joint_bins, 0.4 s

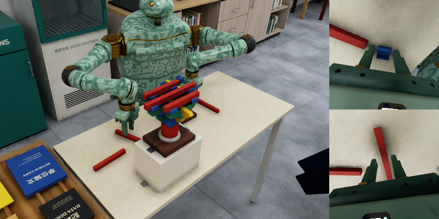R joints 99 53 -77 96 -134 120 144, 562 -302 848, -1 0 -100, -61 79 1, 34. L joints 116 32 -105 137 -120 93 20, 360 106 815, 0 1 -100, -84 -55 -1, 45. Torso joints 172. Base. Camera 1509 -569 1642, -74 34 -57, 40 92 3

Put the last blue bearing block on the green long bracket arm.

128 128 128 128 128 128 128 80 129 128 129 128 129 128 128 3 128 128 128 128
